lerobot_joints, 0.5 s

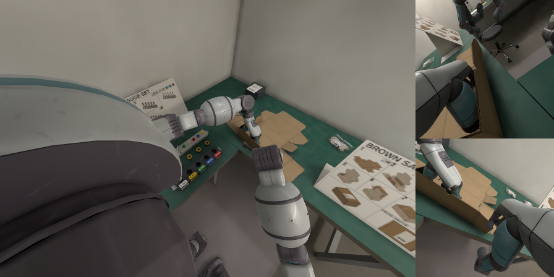R joints 33 8 -53 116 -11 -103 56, 523 102 886, 0 0 -100, 99 -12 0, 33, tips 24 21 137, 24 94 138, 8 54 93. L joints 43 39 -32 79 83 -82 -78, 650 277 800, 0 0 -100, 3 100 0, 15, tips 24 -33 132, 26 -83 133, 8 -54 93. Torso joints 544. Base. Camera 106 55 1515, 40 46 -79, 75 -66 0
{"right_j1.pos": 33.0, "right_j2.pos": 8.3, "right_j3.pos": -52.8, "right_j4.pos": 115.6, "right_j5.pos": -10.8, "right_j6.pos": -102.6, "right_j7.pos": 56.5, "right_grip.pos": 27, "right_thumb_x.pos": 24.0, "right_thumb_y.pos": 21.5, "right_thumb_z.pos": 136.6, "right_index_x.pos": 23.8, "right_index_y.pos": 94.5, "right_index_z.pos": 138.3, "right_middle_x.pos": 8.5, "right_middle_y.pos": 54.5, "right_middle_z.pos": 92.7, "left_j1.pos": 43.3, "left_j2.pos": 38.7, "left_j3.pos": -32.5, "left_j4.pos": 78.6, "left_j5.pos": 82.9, "left_j6.pos": -81.7, "left_j7.pos": -77.6, "left_grip.pos": 12, "left_thumb_x.pos": 24.4, "left_thumb_y.pos": -33.4, "left_thumb_z.pos": 131.9, "left_index_x.pos": 25.9, "left_index_y.pos": -82.9, "left_index_z.pos": 133.0, "left_middle_x.pos": 8.5, "left_middle_y.pos": -54.2, "left_middle_z.pos": 92.8, "t1.pos": 543.8, "forward.pos": 0.0, "left.pos": 0.0, "turn_left.pos": 0.0}

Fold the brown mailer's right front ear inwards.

{"right_j1.pos": 33.8, "right_j2.pos": 7.9, "right_j3.pos": -52.6, "right_j4.pos": 115.5, "right_j5.pos": -10.6, "right_j6.pos": -102.9, "right_j7.pos": 56.1, "right_grip.pos": 27, "right_thumb_x.pos": 24.0, "right_thumb_y.pos": 21.4, "right_thumb_z.pos": 136.5, "right_index_x.pos": 24.0, "right_index_y.pos": 94.8, "right_index_z.pos": 138.5, "right_middle_x.pos": 7.8, "right_middle_y.pos": 54.3, "right_middle_z.pos": 92.7, "left_j1.pos": 43.1, "left_j2.pos": 38.5, "left_j3.pos": -32.6, "left_j4.pos": 78.1, "left_j5.pos": 82.7, "left_j6.pos": -81.3, "left_j7.pos": -78.3, "left_grip.pos": 8, "left_thumb_x.pos": 24.4, "left_thumb_y.pos": -37.4, "left_thumb_z.pos": 131.9, "left_index_x.pos": 25.9, "left_index_y.pos": -79.9, "left_index_z.pos": 133.9, "left_middle_x.pos": 8.5, "left_middle_y.pos": -54.1, "left_middle_z.pos": 87.6, "t1.pos": 541.8, "forward.pos": 0.0, "left.pos": 0.0, "turn_left.pos": 0.0}
